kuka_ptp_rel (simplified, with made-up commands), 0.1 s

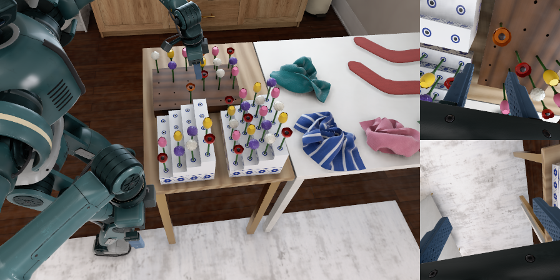R joints -7 98 26 125 -72 100 -141, 314 -363 318, 0 0 -100, 0 100 0, 110. L joints 97 41 -97 102 -91 83 -118, 489 165 225, 14 -1 -99, -1 100 -1, 44. Torso joints 401. Base. Camera 418 -599 945, 9 55 -83, 99 -11 3

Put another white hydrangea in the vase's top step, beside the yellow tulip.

L: PTP_REL {A1 -0.98, A2 -0.08, A3 -0.08, A4 -4.42, A5 -0.16, A6 -0.82, A7 -4.27}
